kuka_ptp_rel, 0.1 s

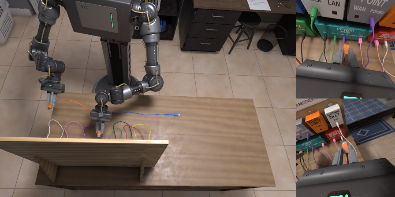R joints 28 23 -34 123 -35 -87 75, 577 -170 239, 82 0 -57, 0 -100 1, 17. L joints 41 18 -54 95 -26 -78 82, 645 111 148, 72 3 -70, 5 -100 0, 17. Torso joints 841. Base. Camera 955 375 1261, -46 -2 -89, -18 98 7

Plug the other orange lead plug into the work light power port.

R: PTP_REL {A1 1.59, A2 1.82, A3 -3.14, A4 -0.50, A5 0.00, A6 0.80, A7 3.33}
R: GRIP(0.0)
L: PTP_REL {A1 1.34, A2 -2.11, A3 -2.67, A4 -5.71, A5 2.80, A6 2.15, A7 0.38}
L: GRIP(0.0)
